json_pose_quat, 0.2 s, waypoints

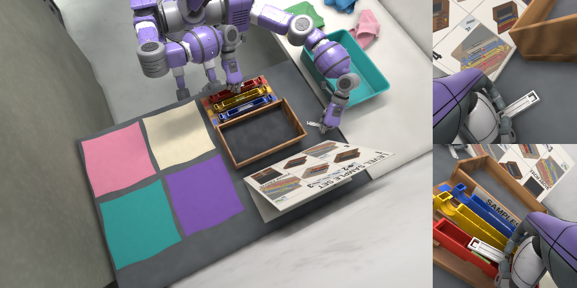R 441 82 70, 3 -11 -99, 99 11 2, 6, tips 17 32 107, 18 60 109, 6 45 64, -10 42 58. L 703 426 -1, 2 0 -100, -88 47 -2, 6, tips 18 -32 107, 18 -60 108, 7 -45 64, -10 -42 58. Base. Camera 938 -177 933, -29 13 -95, 30 95 4
{"right": {"position": [0.441, 0.082, 0.070], "rotation": [0.049, 0.668, 0.742, -0.029], "gripper": 0.006, "thumb": [0.017, 0.032, 0.107], "index": [0.018, 0.060, 0.109], "middle": [0.006, 0.045, 0.064], "ring": [-0.010, 0.042, 0.058]}, "left": {"position": [0.703, 0.426, -0.001], "rotation": [0.006, -0.513, 0.859, -0.006], "gripper": 0.006, "thumb": [0.018, -0.032, 0.107], "index": [0.018, -0.060, 0.108], "middle": [0.007, -0.045, 0.064], "ring": [-0.010, -0.042, 0.058]}, "base": [0.000, 0.000, 0.000]}

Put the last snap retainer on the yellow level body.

{"right": {"position": [0.441, 0.081, 0.070], "gripper": 0.000, "thumb": [0.017, 0.035, 0.105], "index": [0.019, 0.055, 0.106], "middle": [0.007, 0.045, 0.064], "ring": [-0.010, 0.041, 0.058]}, "left": {"position": [0.703, 0.426, 0.010], "rotation": [0.006, -0.513, 0.859, -0.007], "gripper": 0.000, "thumb": [0.018, -0.035, 0.105], "index": [0.019, -0.055, 0.106], "ring": [-0.010, -0.041, 0.059]}}
